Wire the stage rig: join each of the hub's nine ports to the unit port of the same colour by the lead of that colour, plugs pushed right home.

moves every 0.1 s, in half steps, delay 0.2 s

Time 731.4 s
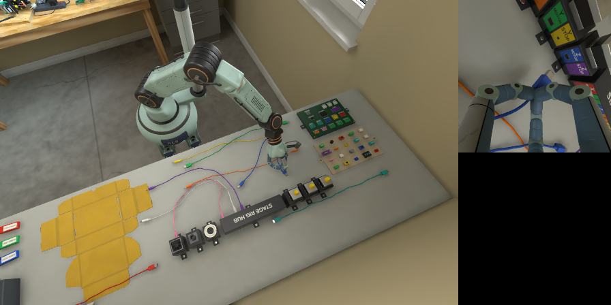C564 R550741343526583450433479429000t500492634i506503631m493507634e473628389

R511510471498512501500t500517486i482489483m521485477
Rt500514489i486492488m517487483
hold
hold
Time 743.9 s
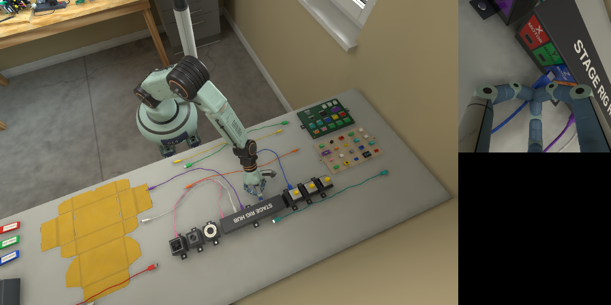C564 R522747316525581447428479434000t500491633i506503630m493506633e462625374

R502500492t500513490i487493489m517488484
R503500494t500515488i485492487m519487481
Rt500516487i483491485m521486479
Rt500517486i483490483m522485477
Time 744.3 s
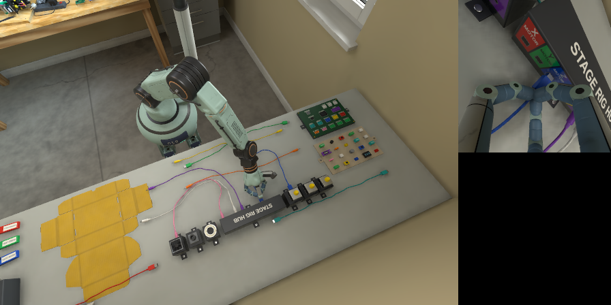C564 R522747315525581447428479434000t500491633i505503630m493506633e462626373

hold
R501500493
R503500489
R505500488
R507500485
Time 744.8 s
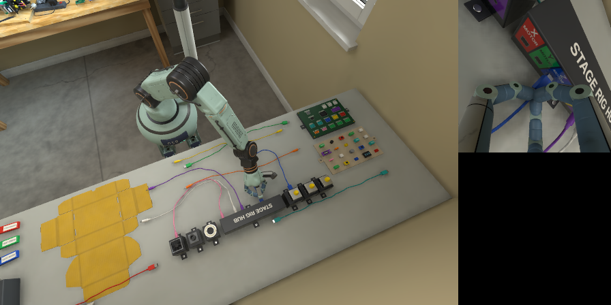C564 R522747315525581447428479434000t500491633i505503630m493506633e462626373

R508500482
R507500480
R507502480
R506502481
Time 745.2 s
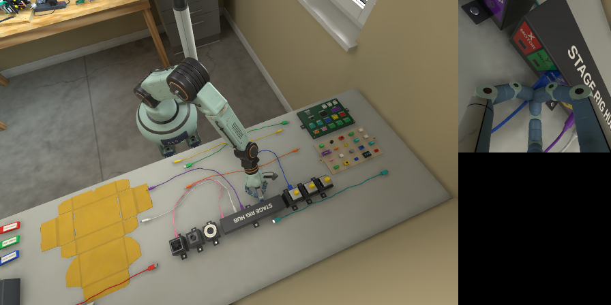C564 R523747313525581447428479434000t500491633i505503629m492506633e462626372

hold
hold
R503502489
R501502497
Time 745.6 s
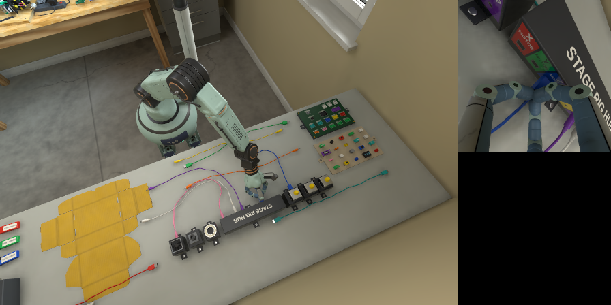C564 R523747313525581447428479434000t500491633i505502629m492505633e462627372

R500502500
R498502501
R498502501
R498502501
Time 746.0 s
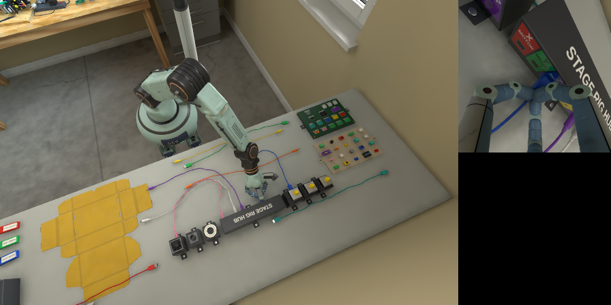C564 R523747313525581447428479434000t500491633i505503629m492505633e462626372

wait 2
Rt500516487i485492486m520487479
Rt500508493i493496494m511492489
Rt500498498i503502501m499499497
Rt500495500i507505503m495502499
R500500500t500494501i508506504m494502500
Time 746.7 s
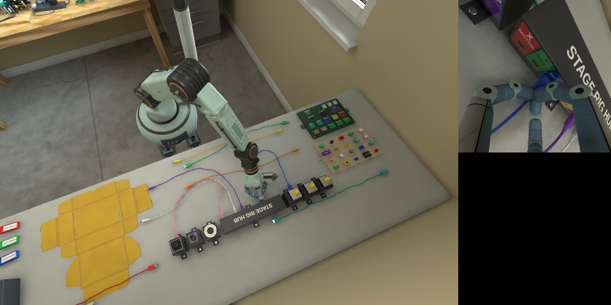C564 R523747313525581447428479434000t500491633i506503630m493506633e462626372

Rt500495501i508505504m494502501
Rt500499500i507504503m498501500
hold
Ri505503503
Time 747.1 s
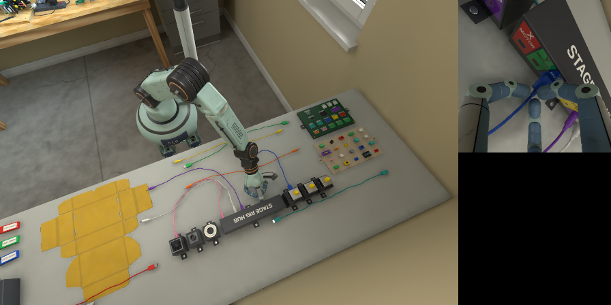C564 R522747313525581447428479434013t500484633i511507631m487507633e462626373

Ri502501502
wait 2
R502482512501484502500t500494500i508504501m495503500
R505466529504468503500
R510464540504464503500i504502499
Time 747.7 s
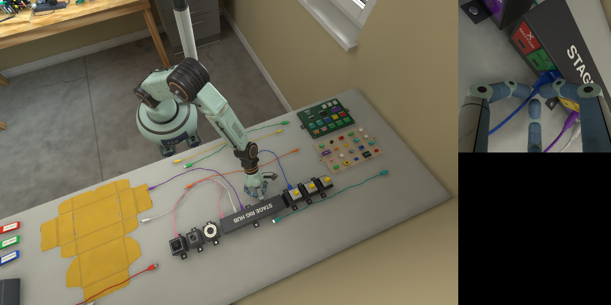C564 R523747314526581447429479433015t500485633i514509633m487508632e462626373

R517472543502464504500i499500499
R524480544502462504500i498499499
R524484544504462503500
R526488543504462503500i499499500
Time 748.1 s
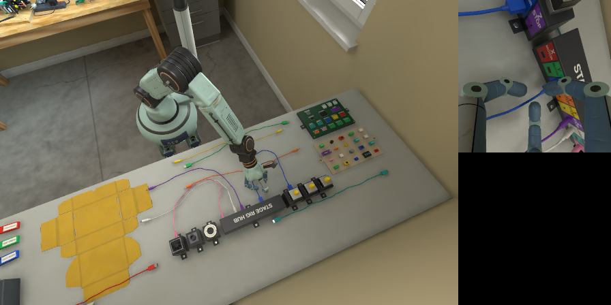C564 R527739324538583459453479414026t500479632i519511633m482511632e456619376

R526490543501462502500
R529492544501462502500
R530494543501462502500
R531496540500462500500
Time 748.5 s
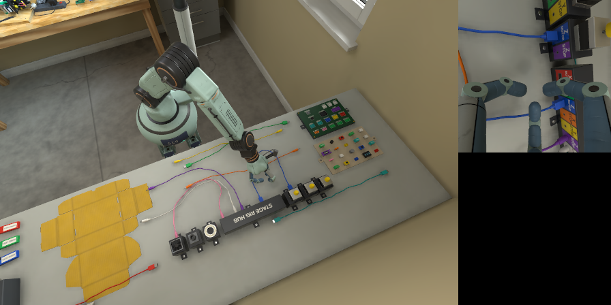C564 R532737333546583470476479405026t500479632i518510633m482511632e455617378

R531498540500462500500
R532498542500462500500
R531500540500464500500
R531500540500462500500
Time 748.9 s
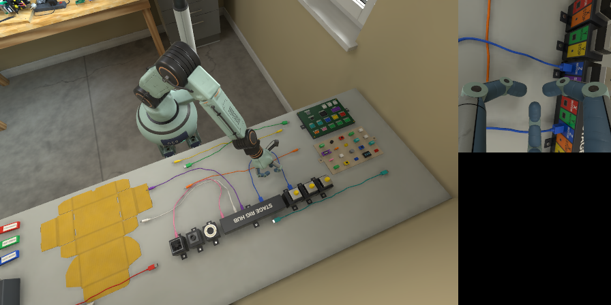C564 R539736342552584484504478403025t500479632i518510633m482511632e456617379

R531502540499462498500
R533504539498462496500
R533504539498464496500
R534506536497464499500
